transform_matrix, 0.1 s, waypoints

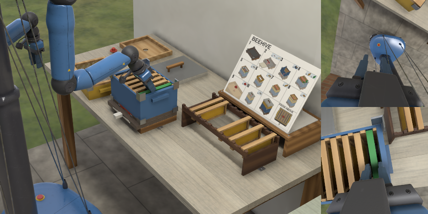R 459 -294 203, 45 -12 -88, -26 -97 -1, 23. L 233 228 232, 2 1 -100, -2 -100 -1, 36. Base. Camera -1025 -1599 1381, 64 54 -54, 65 -76 1
right matrix: 0.852 -0.260 0.454 0.459 -0.232 -0.966 -0.117 -0.294 0.469 -0.006 -0.883 0.203; gripper: 0.023
left matrix: 1.000 -0.020 0.019 0.233 -0.020 -1.000 0.006 0.228 0.018 -0.006 -1.000 0.232; gripper: 0.036
base: 0.000 0.000 0.000

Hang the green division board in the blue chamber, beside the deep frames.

right matrix: 0.856 -0.269 0.442 0.461 -0.239 -0.963 -0.123 -0.284 0.459 0.000 -0.888 0.220; gripper: 0.038
left matrix: 1.000 -0.008 0.009 0.256 -0.008 -1.000 0.001 0.233 0.009 -0.001 -1.000 0.227
base: 0.000 -0.001 0.000
